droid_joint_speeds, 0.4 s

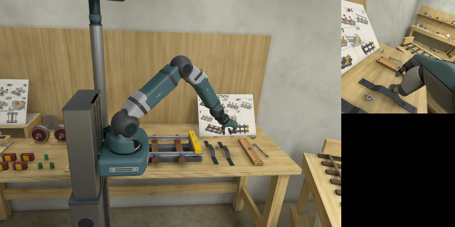R joints -28 45 95 -4 37, 633 347 146, 1 41 -91, 100 0 1, 15, tips 15 26 125, 16 68 125, 6 43 74. Torso joints 703. Base. Camera 134 -923 781, 11 92 -37, 99 -10 4

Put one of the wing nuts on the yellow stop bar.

[0.00, -0.01, 0.01, 0.00, 0.00, 0.84, 0.000, 0.000, 0.000, 0.000, 0.000, 0.000, 0.000, 0.000, 0.000, 0.000, 0.200, 0.000, 0.002]
